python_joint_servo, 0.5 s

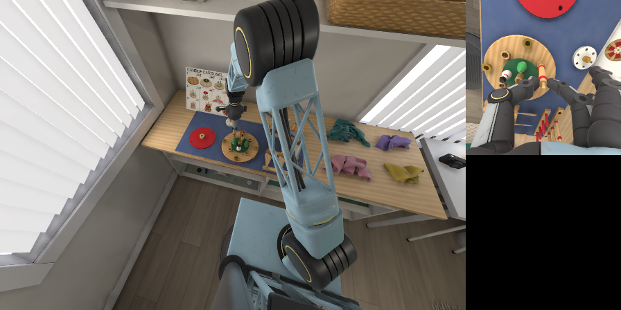R joints -44 39 -13 101 12 37 10, 638 384 165, 6 2 -100, 96 26 6, 10, tips 0 -18 175, 30 95 176, 0 15 177, -30 104 173. Torso joints 523. Base. Camera 5 221 898, 49 13 -86, 26 -96 0
arm.servo_j([-0.765, 0.689, -0.230, 1.762, 0.207, 0.653, 0.169])
arm.gripper.move(0.010)
arm.move_thumb(0.000, -0.018, 0.175)
arm.move_index(0.030, 0.095, 0.176)
arm.move_middle(0.000, 0.015, 0.177)
arm.move_ring(-0.030, 0.104, 0.173)
torso.move(0.523)
base.move(0.000, 0.000, 0.000)

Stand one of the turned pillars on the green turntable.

arm.servo_j([-0.761, 0.704, -0.225, 1.763, 0.211, 0.637, 0.167])
arm.gripper.move(0.000)
arm.move_thumb(0.000, -0.006, 0.170)
arm.move_middle(0.000, -0.004, 0.169)
arm.move_ring(-0.030, 0.108, 0.170)
